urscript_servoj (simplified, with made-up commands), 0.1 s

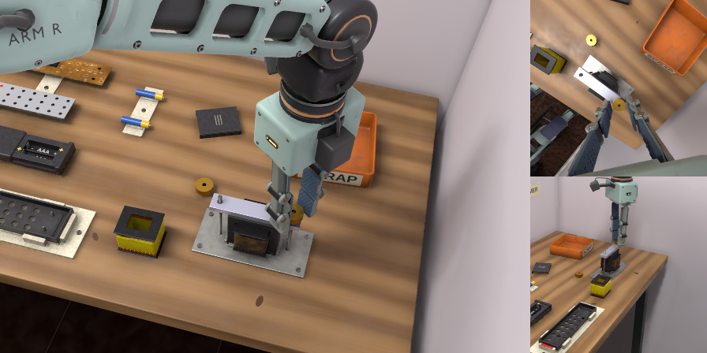R joints 4 34 -22 87 13 62 88, 543 -175 102, -1 0 -100, 89 -45 -1, 31. Torso joints 266. Camera 117 -292 727, 57 21 -79, 41 -91 6
servoj([0.0618, 0.5984, -0.3803, 1.5172, 0.2312, 1.0790, 1.5409])
rq_move(198)
set_torso([0.266])

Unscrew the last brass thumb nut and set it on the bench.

servoj([-0.0065, 0.6190, -0.4874, 1.5143, 0.3070, 1.0956, 1.9660])
